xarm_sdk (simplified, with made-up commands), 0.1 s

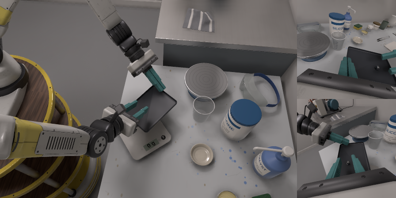R 619 85 138, 36 75 -55, 90 -43 0, 36. L 685 197 111, 66 -48 -58, -59 -81 0, 2. Camera 730 -297 847, -10 51 -86, 99 14 -3
right.set_servo_cartesian([619.3, 85.2, 138.1, 179.7, -56.4, 64.8])
right.set_gripper_position(279)
left.set_servo_cartesian([684.6, 197.3, 111.3, -179.9, -54.8, -35.9])
left.set_gripper_position(14)

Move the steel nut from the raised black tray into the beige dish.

right.set_servo_cartesian([623.2, 92.8, 122.4, 179.4, -56.5, 65.0])
left.set_servo_cartesian([684.4, 197.4, 111.4, -180.1, -54.9, -35.8])
left.set_gripper_position(0)
